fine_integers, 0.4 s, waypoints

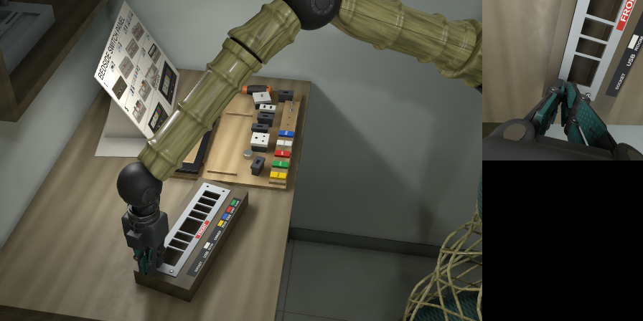R 925 -205 846, 1 1 -100, -69 73 0, 8. Base. Camera 1052 649 1868, -28 -70 -65, -93 36 0
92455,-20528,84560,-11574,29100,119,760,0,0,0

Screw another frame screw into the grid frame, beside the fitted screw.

92792,-21237,84215,1490,31345,-12,0,1,3,4
